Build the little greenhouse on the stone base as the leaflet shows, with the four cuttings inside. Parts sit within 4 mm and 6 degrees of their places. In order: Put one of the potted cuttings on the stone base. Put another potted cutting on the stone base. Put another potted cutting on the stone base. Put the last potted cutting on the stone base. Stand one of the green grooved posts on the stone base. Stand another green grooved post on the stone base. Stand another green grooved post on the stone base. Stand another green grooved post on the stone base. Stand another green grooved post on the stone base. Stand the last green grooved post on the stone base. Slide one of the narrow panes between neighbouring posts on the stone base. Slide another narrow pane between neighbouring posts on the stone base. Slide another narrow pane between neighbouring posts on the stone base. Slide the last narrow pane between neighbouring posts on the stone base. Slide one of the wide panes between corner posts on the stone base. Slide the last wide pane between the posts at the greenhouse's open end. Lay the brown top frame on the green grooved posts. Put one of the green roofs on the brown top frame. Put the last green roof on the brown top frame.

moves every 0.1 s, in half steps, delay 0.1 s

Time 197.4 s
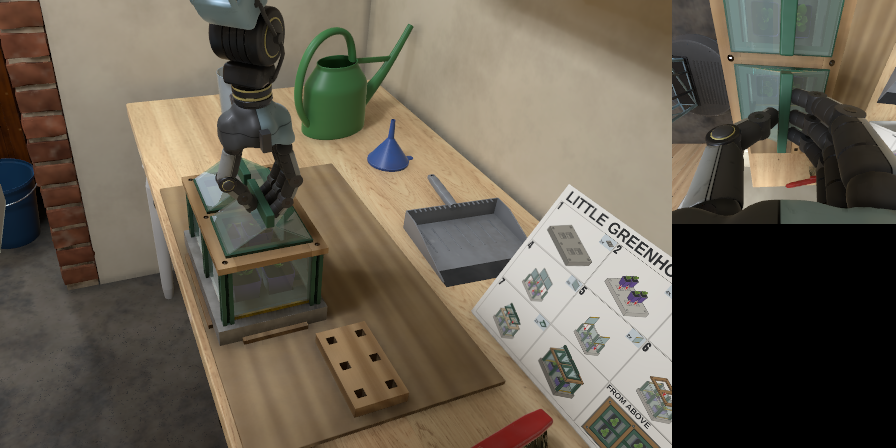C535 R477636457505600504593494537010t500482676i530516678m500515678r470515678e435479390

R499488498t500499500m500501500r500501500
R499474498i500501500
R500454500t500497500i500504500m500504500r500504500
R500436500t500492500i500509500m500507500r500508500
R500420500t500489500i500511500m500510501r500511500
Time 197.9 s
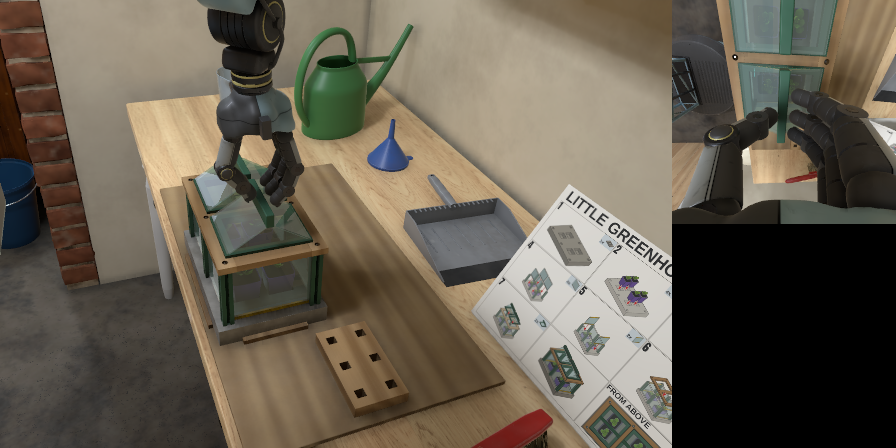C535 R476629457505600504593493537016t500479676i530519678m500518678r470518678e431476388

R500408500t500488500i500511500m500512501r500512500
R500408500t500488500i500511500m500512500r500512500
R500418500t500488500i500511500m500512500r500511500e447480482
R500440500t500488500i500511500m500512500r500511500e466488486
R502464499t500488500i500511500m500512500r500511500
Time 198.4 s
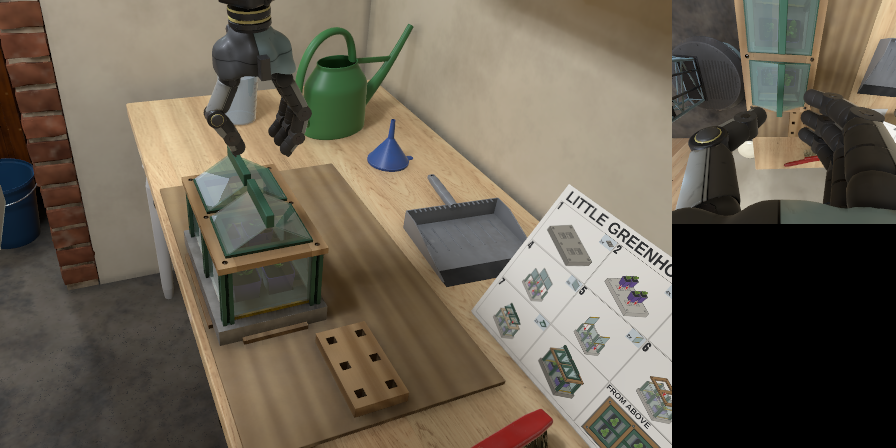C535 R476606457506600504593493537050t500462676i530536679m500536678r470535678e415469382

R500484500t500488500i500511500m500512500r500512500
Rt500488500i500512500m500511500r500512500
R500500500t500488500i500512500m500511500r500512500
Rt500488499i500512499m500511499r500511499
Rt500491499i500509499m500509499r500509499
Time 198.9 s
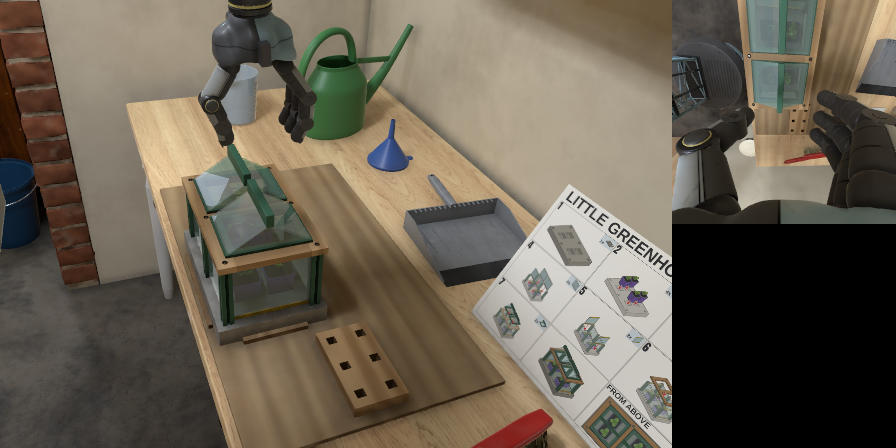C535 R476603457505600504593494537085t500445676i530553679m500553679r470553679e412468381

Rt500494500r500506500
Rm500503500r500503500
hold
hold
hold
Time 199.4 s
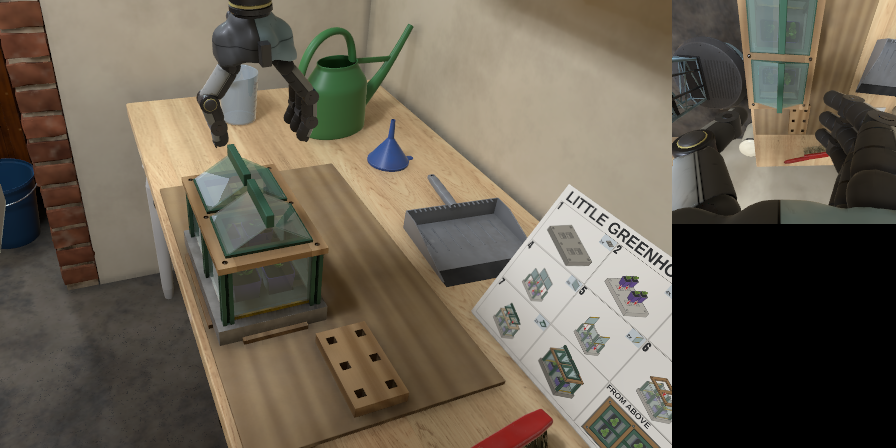C535 R476603457505600504593494537100t500437676i530560678m500560678r470560678e412468381

hold
hold
hold
hold
hold
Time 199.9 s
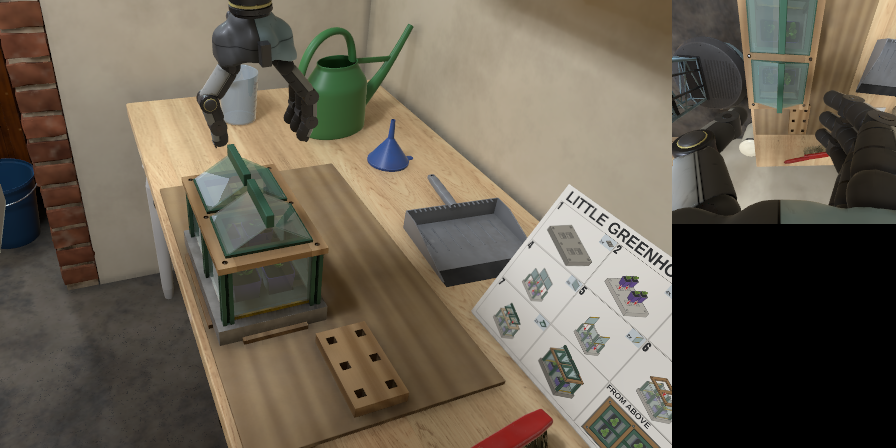C535 R476603457505600504593494537100t500437676i530560678m500560678r470560678e412468381

done
